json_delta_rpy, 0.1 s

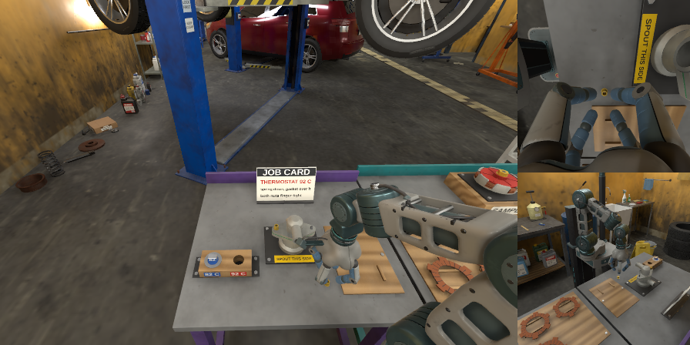R 364 -57 936, 0 0 -100, 69 -73 0, 40, tips 0 -30 157, 29 0 157, 0 29 158, -29 0 158. Base. Camera 26 159 1558, 79 -3 -61, -4 -100 0

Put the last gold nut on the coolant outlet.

{"arm": {"position": {"x": -0.1, "y": -1.0, "z": -7.9}, "rotation": {"roll": 0.0, "pitch": 0.0, "yaw": 2.0}, "grip": 0.19}}
